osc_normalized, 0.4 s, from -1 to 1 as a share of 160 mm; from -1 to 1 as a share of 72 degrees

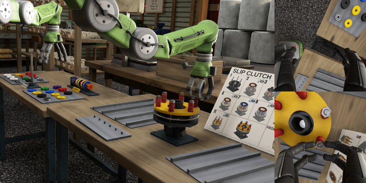R 602 -405 977, 0 0 -100, 99 -13 0, 20, tips 18 -18 131, 18 17 131, -18 14 130, -18 -16 130. L 622 415 1036, 1 0 -100, 100 9 1, 126, tips 19 74 147, 18 -74 147, -18 -74 146, -18 74 147. Base. Camera -482 -799 1250, 83 52 -22, 54 -84 6

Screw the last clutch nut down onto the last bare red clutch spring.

[0.085, 0.024, -0.004, 0.001, 0.004, 0.661, 0.62, 0.000, -0.011, 0.000, 0.000, 0.002, 0.000, 0.000, 0.022, 0.006, 0.000, -0.014, 0.006, 0.000, 0.000, 0.000, 0.000, 0.000, 0.000, -1.00, 0.000, 0.000, 0.000, 0.000, 0.000, 0.000, 0.000, 0.000, 0.000, 0.000, 0.000, 0.000, 0.000, 0.000, 0.000]
